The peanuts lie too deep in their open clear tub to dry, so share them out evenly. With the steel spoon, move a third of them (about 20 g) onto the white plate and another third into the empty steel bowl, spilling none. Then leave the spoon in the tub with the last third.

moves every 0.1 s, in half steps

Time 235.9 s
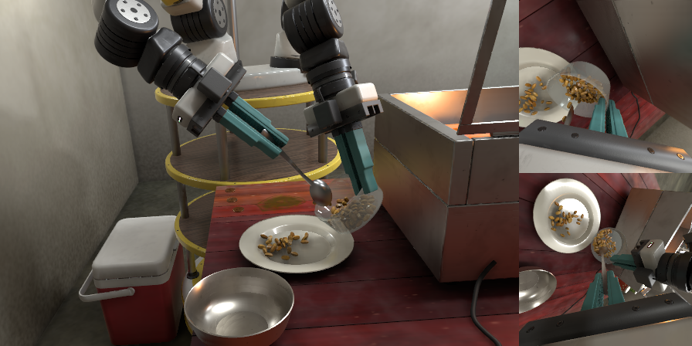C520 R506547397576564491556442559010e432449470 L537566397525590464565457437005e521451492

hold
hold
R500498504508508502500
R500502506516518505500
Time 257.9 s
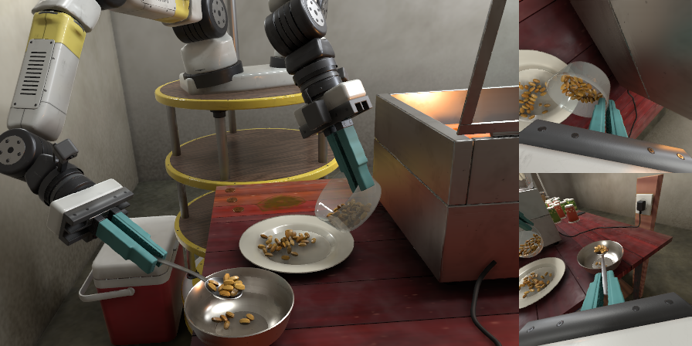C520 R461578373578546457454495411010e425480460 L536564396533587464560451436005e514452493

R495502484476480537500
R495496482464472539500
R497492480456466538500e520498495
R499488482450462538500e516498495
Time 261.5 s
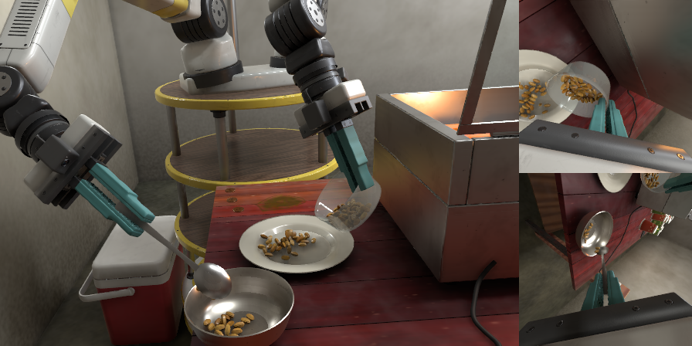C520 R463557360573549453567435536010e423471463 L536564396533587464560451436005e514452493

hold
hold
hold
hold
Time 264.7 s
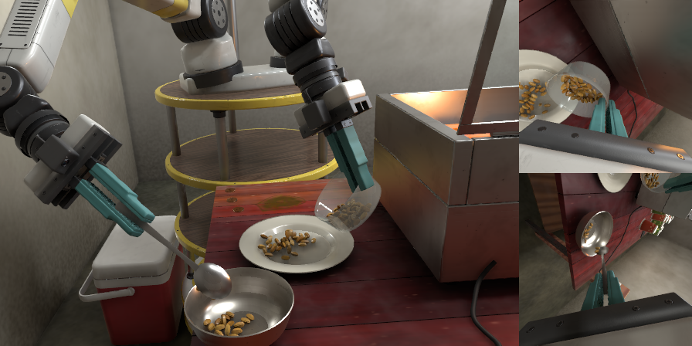C520 R463557360573549453567435536010e423471463 L536564396533587464560451436005e514452493

hold
hold
hold
R504496504
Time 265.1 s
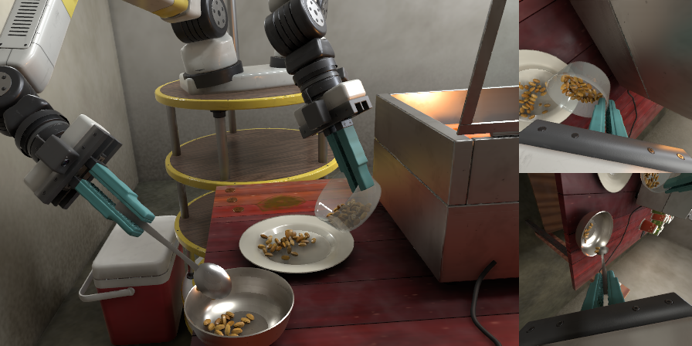C520 R463557360573549453567435536010e423471463 L536564396533587464560451436005e514452493

R512494510502498502500
R525488519502492504500 L500496504498500498500
R545480534502486504500
R562474545504480504500e536468497 L500496502500500498500
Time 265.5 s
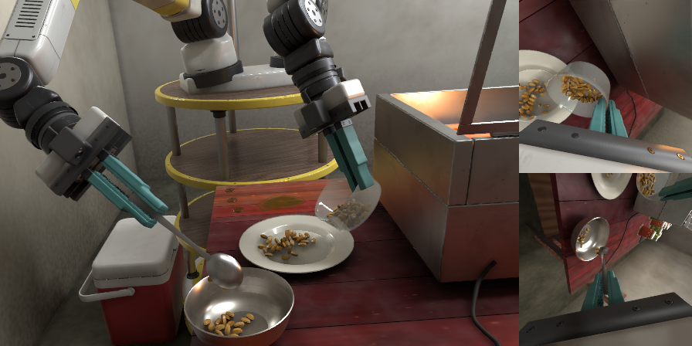C520 R468555364575551457566436539010e426467463 L536564397534587463559450437005e512452493

R576470551504476506500 L500496502
R580470553506476506500
R580470555506476506500
R578470555504476506500
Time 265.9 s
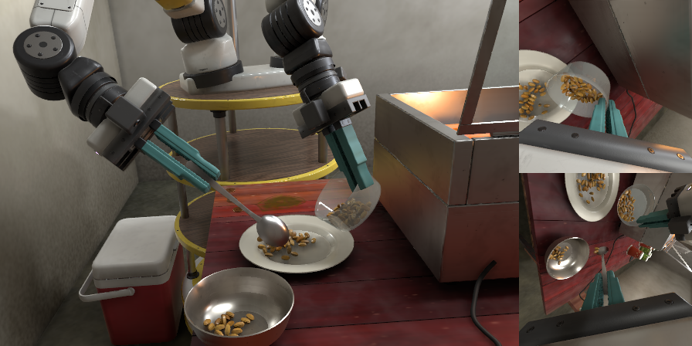C520 R485549375578556473561437547010e435457464 L536564397534587463559450437005e512452493

R574474559504476506500
R564480561504478506500
R550490562504480504500
R536502561504482502500
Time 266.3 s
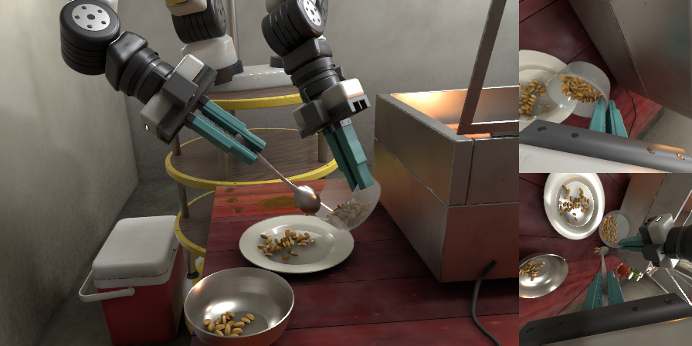C520 R498545388579560487556438555010e441450467 L536564397534587463559450437005e512452493

R530514549500486496500
R529522535498488494500
R533528517494490494500
R536528503492492494500
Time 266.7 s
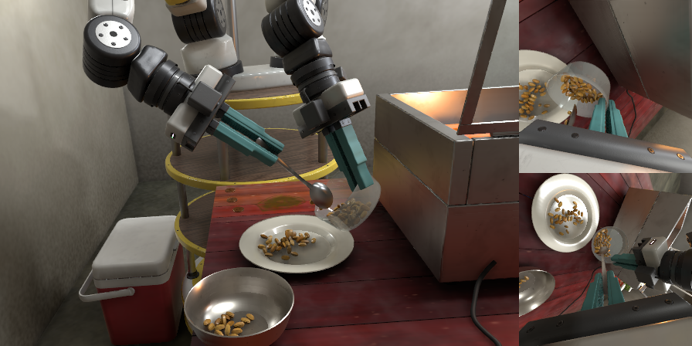C520 R505550395582557494548437561010e441452465 L536564397534587463559450437005e512452493

R532526499496498496500
R522524503504506500500
R510522510522518507500
R497522516540534510500
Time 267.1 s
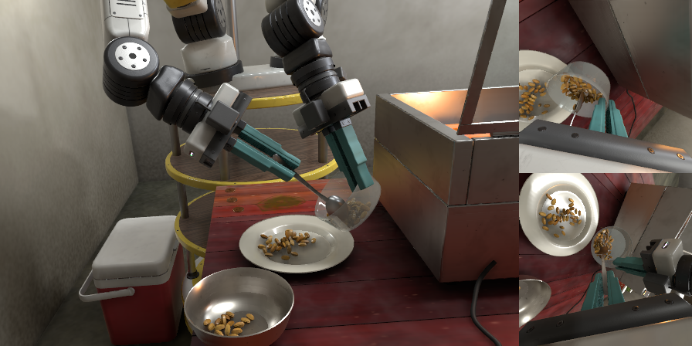C520 R510556395581558494551434555010e443455463 L536564397534587463559450437005e512452493

R491516522552546512500e538472510
R491514528560552512500e544468512
R493510530562554506500e538476510
R491512532564554499500
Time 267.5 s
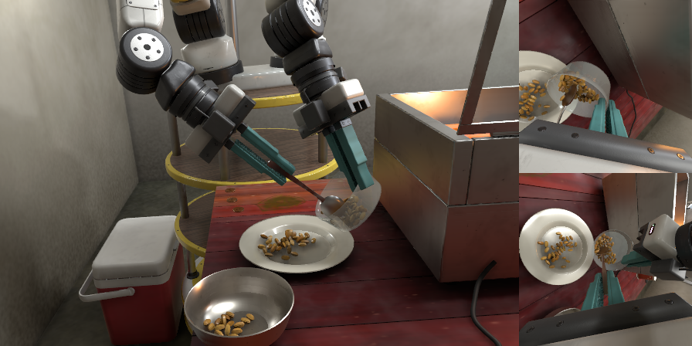C520 R508559400574567490567426501010e450448466 L536564397534587464559450436005e512452493

R491514530566552491500
R493516528567548485500
R497516528569546479500
R501514526569544475500
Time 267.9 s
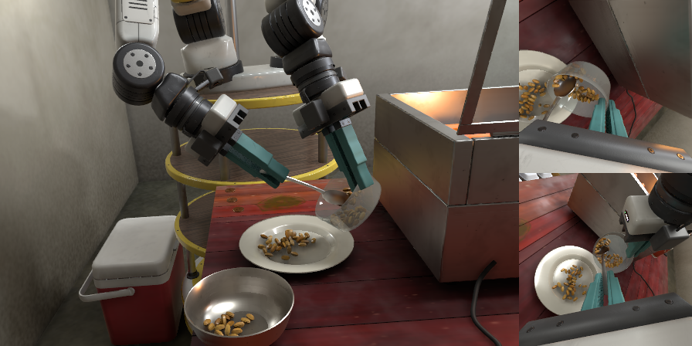C520 R506563406578562495548435441010e451451465 L536564396534586463559450436005e512452493

R505512524569540475500
R511510518567538473500
R516510511565534471500
R516510505563528473500
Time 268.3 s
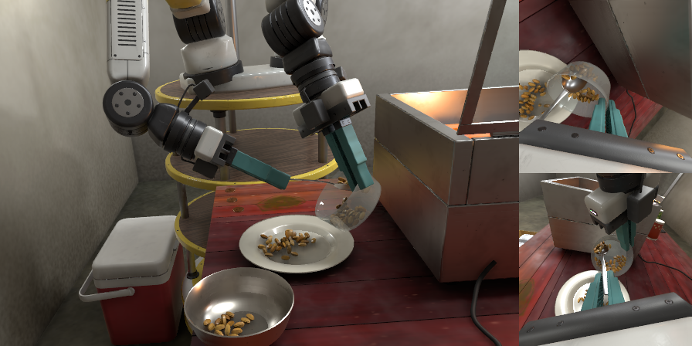C520 R508566409588547499516469406010e447461460 L536564397534587463559450436005e512452493

R512506500559524476500
R504504498555520482500
R492502500544516490500
R484500501530512497500
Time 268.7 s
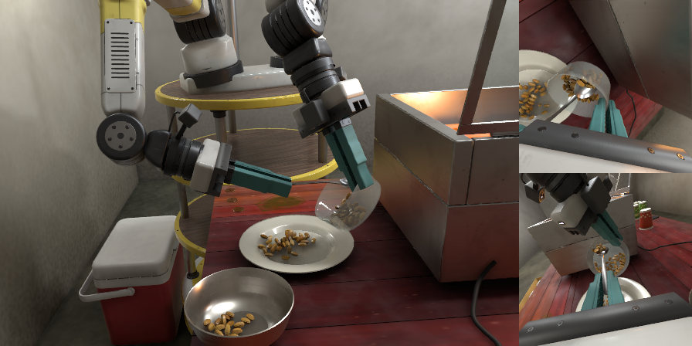C520 R508567409594535502499509400010e445470457 L536564396534587463559450437005e512452493

R474500501510504502500
R466502499494498508500
R462504494486494509500e500500500
R466504495482494509500
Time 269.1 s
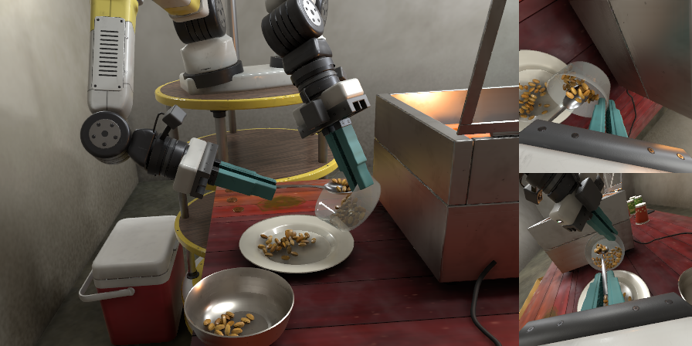C520 R501568408592539502498509400010e444469457 L536564397534587463559450437005e512452493

R476504497484494507500
R482502497490496504500
R492500500496498502500
hold
